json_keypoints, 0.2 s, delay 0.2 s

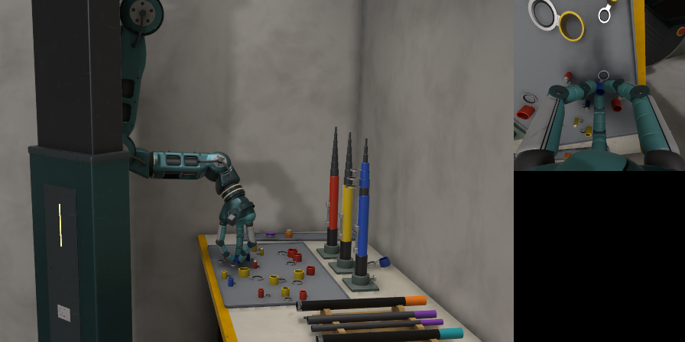R 235 -189 29, 0 0 -100, 0 100 0, 12, tips 0 -14 152, 13 8 151, -12 7 152. Base. Camera -1062 -1232 548, 79 59 -17, 61 -80 1
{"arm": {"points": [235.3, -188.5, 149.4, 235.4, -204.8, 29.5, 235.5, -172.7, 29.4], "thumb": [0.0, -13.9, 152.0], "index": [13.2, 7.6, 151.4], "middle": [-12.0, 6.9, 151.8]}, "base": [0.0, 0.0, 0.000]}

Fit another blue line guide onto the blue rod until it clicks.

{"arm": {"points": [246.0, -220.9, 226.3, 243.1, -232.9, 106.5, 244.8, -213.0, 106.1], "thumb": [0.0, -6.5, 148.3], "index": [3.8, 1.9, 146.9], "middle": [-2.6, 1.3, 146.1]}, "base": [0.1, 0.0, 0.000]}
